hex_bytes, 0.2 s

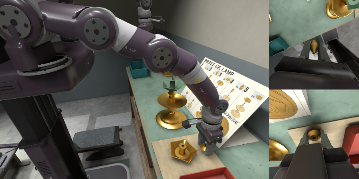R 251 526 409, 1 100 0, 14 0 -99, 43. L 52 201 840, 1 100 -1, -46 0 -89, 29. Base. Camera 553, -4 49 87, 100 8 0

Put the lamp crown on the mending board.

800800800800800800613800800800800800800FFF800800800
